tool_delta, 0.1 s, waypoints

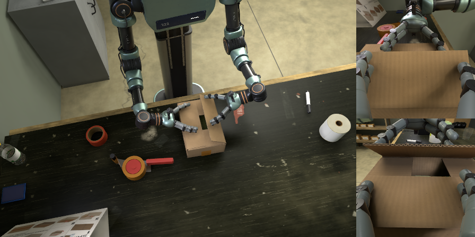R -3 1200 651, 95 25 18, 20 -7 -98, 126, tips 0 -75 145, 12 74 147, -12 74 146. L 91 1164 671, -93 31 -17, -15 7 99, 126, tips 0 76 145, 12 -74 147, -12 -75 146. Base. Camera 1318, -5 88 47, 100 5 0

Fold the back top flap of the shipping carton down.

R492500501500498499500t500501501i500500500m500499500 L469502512500505500500t500499501i500501500m500501501 B500500500
